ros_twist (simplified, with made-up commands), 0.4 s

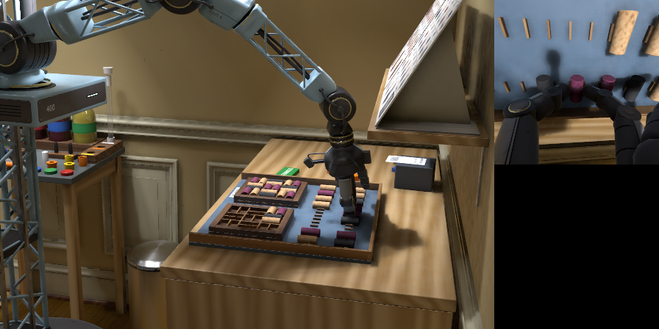R 923 131 36, 16 10 -98, -8 99 9, 19, tips 0 -22 176, 30 125 157, 0 20 178, -30 124 157. Camera 1169 -1505 616, -30 91 -27, 95 31 1

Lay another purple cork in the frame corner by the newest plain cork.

twist: {linear: {x: -0.001, y: 0.000, z: 0.002}, angular: {x: 0.00, y: 0.00, z: -0.01}}
gripper: {position: 0.000}
thumb: {thumb_x: 0.000, thumb_y: 0.007, thumb_z: -0.003}
index: {index_x: 0.000, index_y: -0.019, index_z: 0.017}
middle: {middle_x: 0.000, middle_y: -0.012, middle_z: -0.004}
ring: {ring_x: 0.000, ring_y: -0.017, ring_z: 0.014}
